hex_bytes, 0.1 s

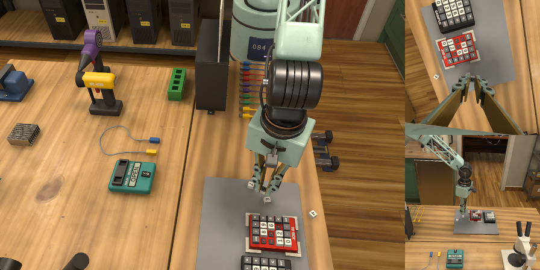R 161 703 455, 0 100 3, -88 -1 47, 14. Base. Camera 790, 0 75 67, 100 0 0

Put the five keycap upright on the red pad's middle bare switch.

8E67957FB7FE7FE70CEDE800800800
